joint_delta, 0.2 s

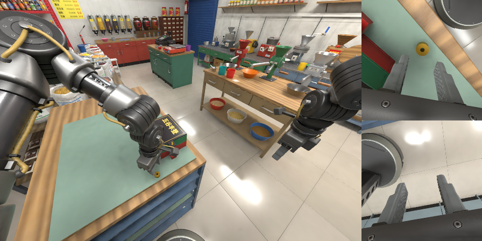R joints 136 56 -125 133 -77 21 130, 388 -365 192, 1 0 -100, 54 -84 0, 46. L joints 117 9 -120 130 -55 6 93, 384 108 95, 1 2 -100, -93 37 0, 39. Torso joints 748. Base. Camera 134 0 572, 75 0 -66, 0 -100 0

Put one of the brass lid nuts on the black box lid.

R501501500502500500501500 L460501485495505460490500
